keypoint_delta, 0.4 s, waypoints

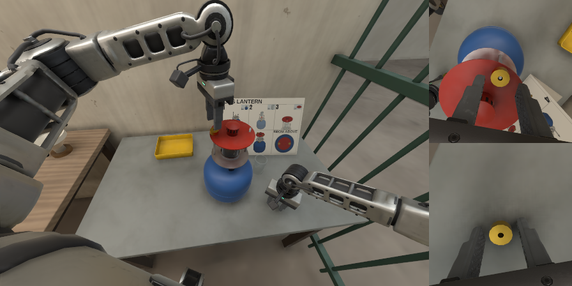R 249 593 238, 0 100 0, -82 0 57, 40. L -2 238 328, 0 100 0, -41 0 91, 38. Base. Head 17 45. Camera 610, 0 71 71, 100 0 0

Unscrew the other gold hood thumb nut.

R500500500500500500500500500 L499535500501500499502500499 B500500500 E499500
